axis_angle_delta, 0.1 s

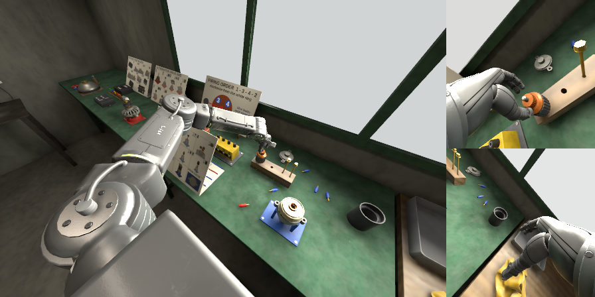R 453 -360 272, 0 0 -100, 99 17 0, 81, tips 13 -9 104, 20 88 104, 6 89 106, -8 34 55, -18 33 50. L 644 234 140, -1 0 -100, -100 -1 1, 41, tips 12 -13 104, 20 -66 105, 5 -66 105, -9 -34 56, -18 -33 50. Base. Camera 117 51 661, 55 45 -70, 64 -77 0

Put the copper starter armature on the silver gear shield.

right position: 0.0 0.0 0.0; thumb: 0.0 0.0 0.0; index: 0.0 0.0 0.0; little: 0.0 0.0 0.0
left position: 0.0 0.0 -1.6; rotation: -0.24 -0.96 -0.14 0.2; gripper: 4.1; thumb: 0.0 0.0 0.0; index: 0.0 0.0 0.0; middle: 0.0 0.0 0.0; ring: 0.0 0.0 0.0; little: 0.0 0.0 0.0
base: 0.0 0.0 0.0
